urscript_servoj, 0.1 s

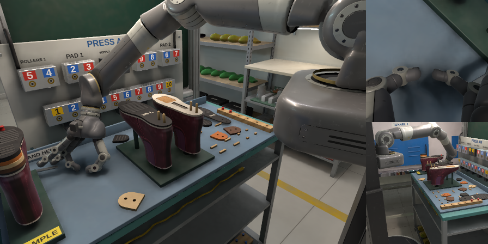R joints 12 79 31 61 -18 60 -40, 706 185 25, -14 48 -86, 93 37 6, 20, tips 0 -23 159, 30 123 159, 0 20 160, -30 123 158. Torso joints 849. Base. Camera 108 547 479, 47 -78 -42, -86 -51 -2
servoj([0.2019, 1.3756, 0.5345, 1.0727, -0.3143, 1.0551, -0.7010])
rq_move(222)
set_thumb([0.000, -0.023, 0.159])
set_index([0.030, 0.123, 0.159])
set_middle([0.000, 0.020, 0.160])
set_ring([-0.030, 0.123, 0.158])
set_torso([0.849])
set_base([0.000, 0.000, 0.0000])

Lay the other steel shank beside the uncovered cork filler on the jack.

servoj([0.1700, 1.3857, 0.5326, 1.0172, -0.3191, 1.0931, -0.6956])
rq_move(224)
set_index([0.030, 0.125, 0.157])
set_middle([0.000, 0.019, 0.161])
set_ring([-0.030, 0.126, 0.156])
set_base([0.000, 0.000, -0.0001])
